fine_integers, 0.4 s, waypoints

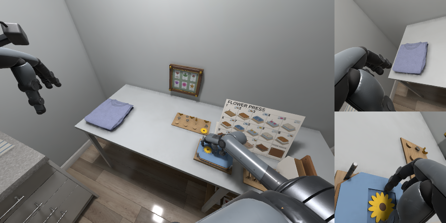R 424 -429 58, -1 -1 -100, 96 28 -1, 38, tips 16 7 124, 26 79 125, 6 44 69, -13 41 61. L 497 162 578, 0 0 -100, -100 0 0, 96, tips 17 13 122, 29 -106 123, 6 -107 125, -18 -107 121. Base. Head -22 43. Camera 127 -31 773, 67 -27 -69, -37 -93 0
42386,-42877,5821,-18763,-25149,170,3822,1647,678,12355,2648,7908,12459,560,4392,6904,-1331,4116,6117,49678,16202,57755,22215,-22212,0,9600,1686,1266,12195,2906,-10599,12348,560,-10691,12459,-1799,-10701,12100,0,0,0,-3816,7571

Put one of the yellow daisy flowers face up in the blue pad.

42394,-42884,5893,-18763,-25145,188,4433,1647,579,12355,2748,9008,12459,560,4384,7401,-1326,3986,6614,49707,16199,57745,22212,-22209,2,9600,1685,1263,12196,2906,-10598,12349,560,-10690,12459,-1799,-10702,12099,11,0,1,-3816,7571
